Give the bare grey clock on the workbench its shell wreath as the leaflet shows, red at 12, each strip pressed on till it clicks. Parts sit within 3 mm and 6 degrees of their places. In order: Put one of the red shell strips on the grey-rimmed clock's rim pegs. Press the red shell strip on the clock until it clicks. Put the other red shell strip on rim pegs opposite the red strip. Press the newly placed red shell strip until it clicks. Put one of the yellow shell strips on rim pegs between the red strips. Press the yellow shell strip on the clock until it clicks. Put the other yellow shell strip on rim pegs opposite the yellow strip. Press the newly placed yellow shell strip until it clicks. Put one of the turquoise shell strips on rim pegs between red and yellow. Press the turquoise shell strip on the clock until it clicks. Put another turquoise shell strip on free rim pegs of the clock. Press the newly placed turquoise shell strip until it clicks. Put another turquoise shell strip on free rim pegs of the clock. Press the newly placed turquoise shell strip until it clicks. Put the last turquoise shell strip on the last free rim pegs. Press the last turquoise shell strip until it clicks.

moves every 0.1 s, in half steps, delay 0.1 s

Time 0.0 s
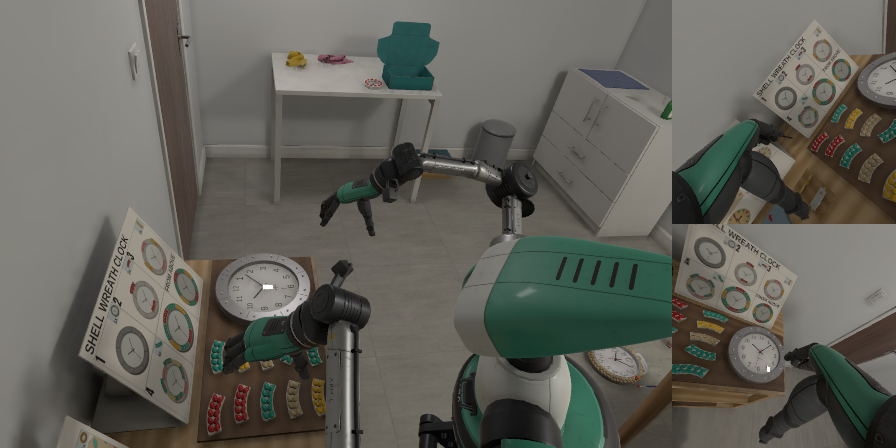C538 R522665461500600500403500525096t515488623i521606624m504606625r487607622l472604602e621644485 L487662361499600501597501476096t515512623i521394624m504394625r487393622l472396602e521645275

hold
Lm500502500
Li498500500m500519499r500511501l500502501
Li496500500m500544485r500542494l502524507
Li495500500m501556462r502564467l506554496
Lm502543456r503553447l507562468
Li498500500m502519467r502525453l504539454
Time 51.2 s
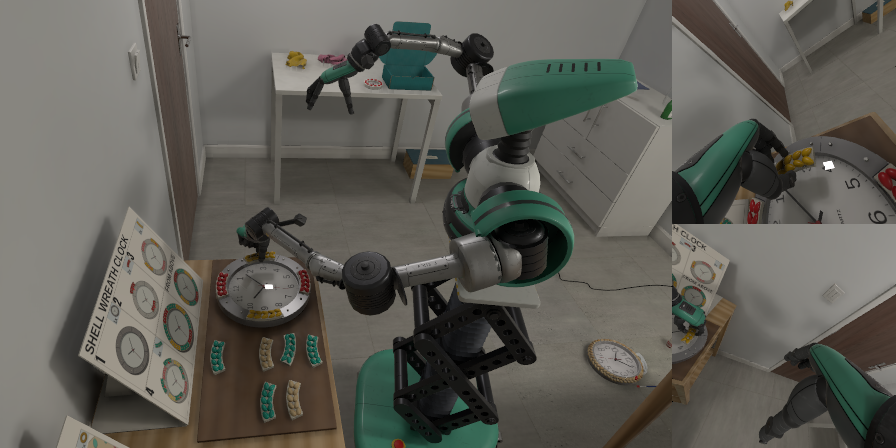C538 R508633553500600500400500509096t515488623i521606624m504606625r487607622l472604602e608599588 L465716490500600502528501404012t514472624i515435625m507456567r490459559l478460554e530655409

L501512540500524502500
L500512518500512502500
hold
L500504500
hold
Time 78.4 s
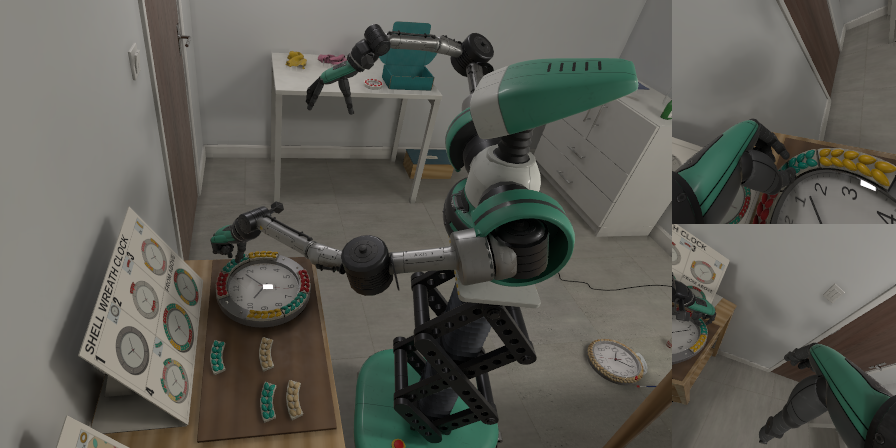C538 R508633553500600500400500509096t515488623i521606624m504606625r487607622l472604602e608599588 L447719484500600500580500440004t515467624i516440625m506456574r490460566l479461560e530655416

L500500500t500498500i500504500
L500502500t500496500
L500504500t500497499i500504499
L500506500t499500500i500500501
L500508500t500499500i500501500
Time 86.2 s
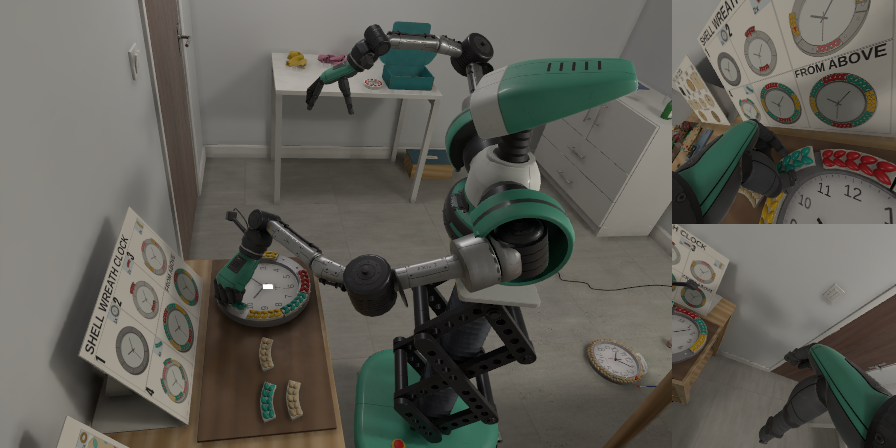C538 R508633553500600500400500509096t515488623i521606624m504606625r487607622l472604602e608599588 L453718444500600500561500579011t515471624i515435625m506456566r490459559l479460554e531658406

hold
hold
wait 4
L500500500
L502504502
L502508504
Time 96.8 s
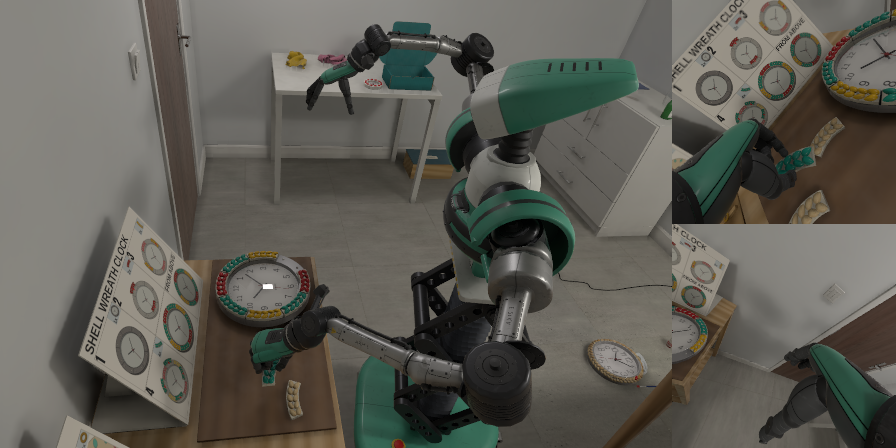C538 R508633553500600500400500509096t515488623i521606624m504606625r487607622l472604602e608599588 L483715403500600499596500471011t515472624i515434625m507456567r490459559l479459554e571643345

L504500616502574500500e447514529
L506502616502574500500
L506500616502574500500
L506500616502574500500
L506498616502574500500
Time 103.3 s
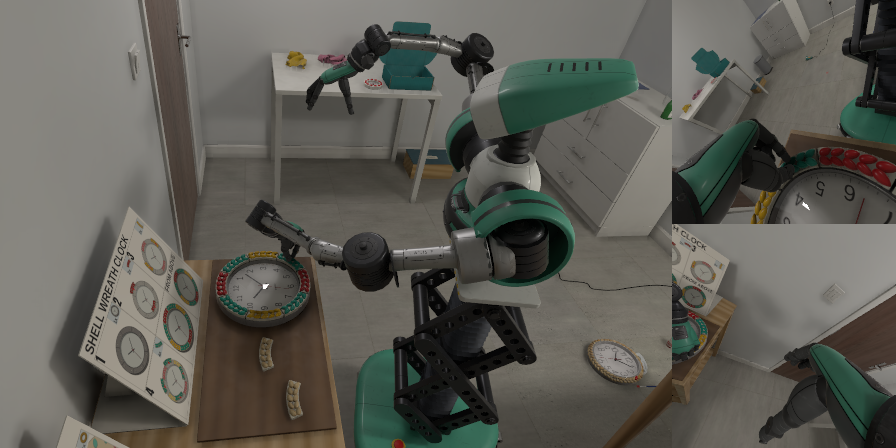C538 R508633553500600500400500509096t515488623i521606624m504606625r487607622l472604602e608599588 L487720491499600500441500419000t515463624i516444625m506456574r490459566l479461560e531656420

L500524498t500495499i500503499m500500497r500500497l500500497
L500528498
L502530500m500500497r500500497
L500500500m500500497r500500497l501500498
hold
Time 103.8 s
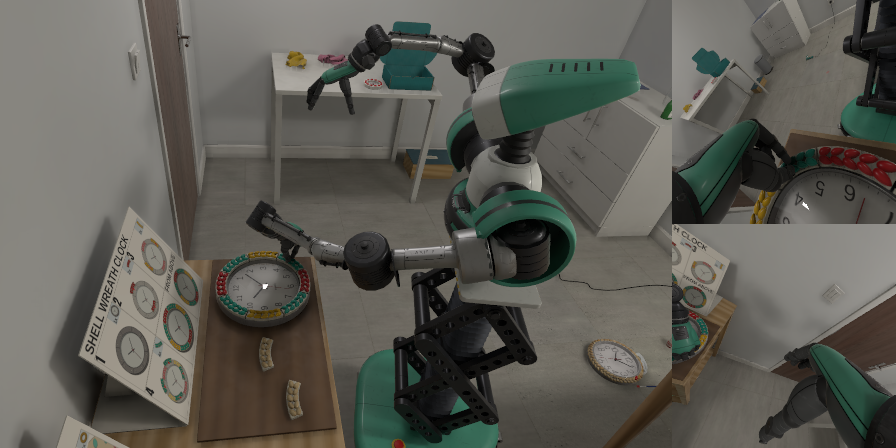C538 R508633553500600500400500509096t515488623i521606624m504606625r487607622l472604602e608599588 L487721491499600500441499419000t515464624i517448623m506456571r490460562l479461556e531657421

Lm500500497r500499497l500499498
Lt500496499m501500497
Ll500499499
Lr500499499l500499499
L504498501t500508501i499491502m500500504r500500504l500500503
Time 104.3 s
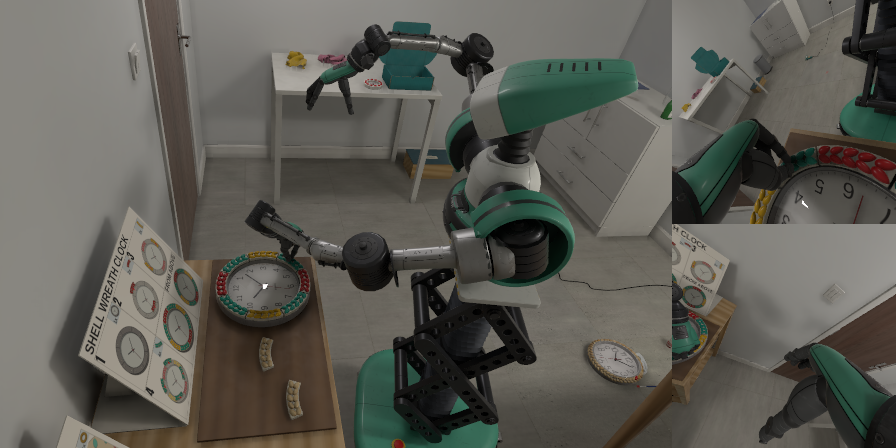C538 R508633553500600500400500509096t515488623i521606624m504606625r487607622l472604602e608599588 L486721491499600500441499419000t515461624i517447624m507456567r490459559l478459554e531657420

L504486501t500516500i498485501
L504472500500496500500t500523500i498481501m499500504
L506454497500486500500t500520500i499481500m499500502r500500502l500500502
L514442498500472500500t500515500i500484500m500500502r500500502
L522434497500456500500t500507500i500490500m500500502
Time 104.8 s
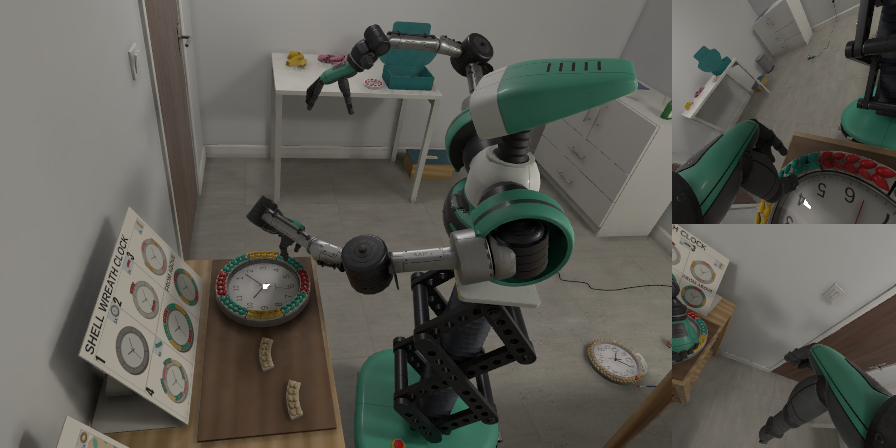C538 R507633553500600500400500509096t515488623i521606624m504606625r487607622l472604602e608599588 L487714491499600499447499415028t515483624i515425625m506456572r490459564l478460558e530655412

L530430496500446500500m500501502r500501501l501501501e500472405
L530426496500446498500t500501500r500501501
L526426497502456498500m500500501
L516428500502472498500
L508436501500484500500l500500501
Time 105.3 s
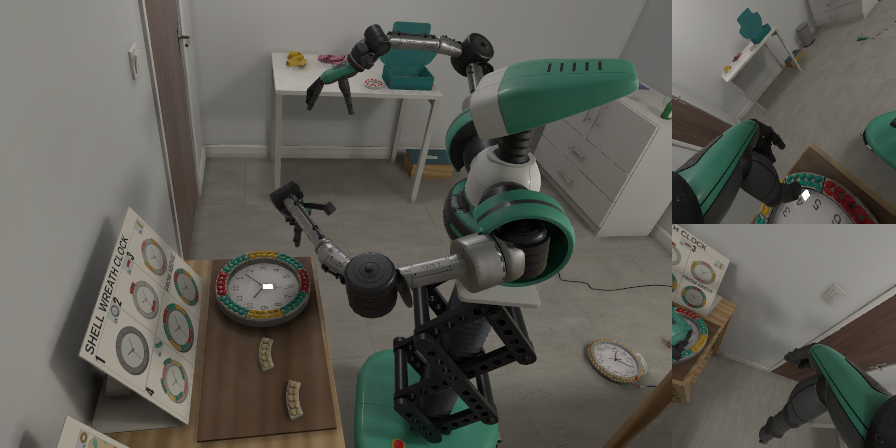C538 R508633553500600500400500509096t515488623i521606624m504606625r487607622l472604602e608599588 L494696490500600500485500401036t515488624i515418625m506457574r490460566l479461559e530647394

L502460500
L500482500
hold
hold
hold
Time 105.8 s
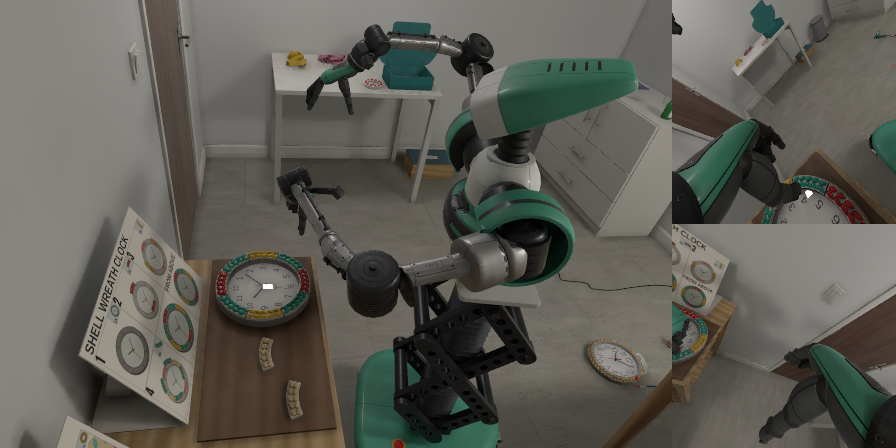C538 R507633553500600500400500509096t515488623i521606624m504606625r487607622l472604602e608599588 L494688490500600500490500401036t515488624i515418625m506456574r490460566l479461560e530645393

hold
hold
hold
hold
hold
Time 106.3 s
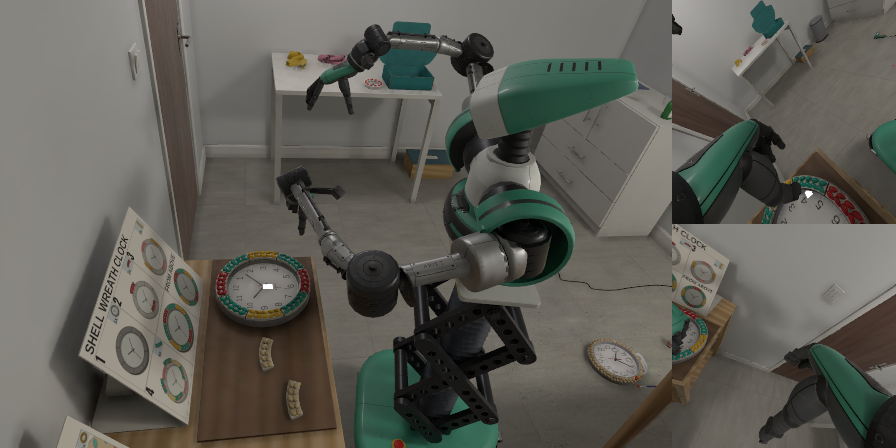C538 R507633553500600500400500509096t515488623i521606624m504606625r487607622l472604602e608599588 L494689490500600500490500401036t515488624i515418625m506456574r490460566l479461560e530645393

hold
hold
hold
hold
hold
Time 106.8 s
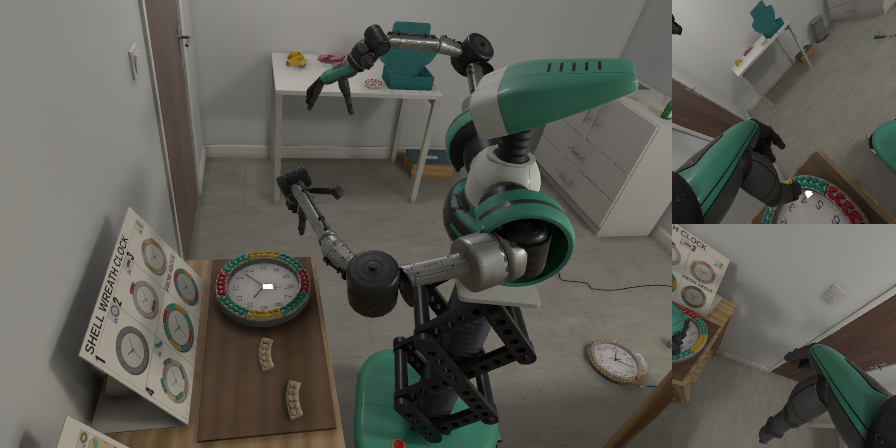C538 R507633553500600500400500509096t515488623i521606624m504606625r487607622l472604602e608599588 L494689490500600500490500401036t515488624i515418625m506456574r490460566l479461560e530645393

done
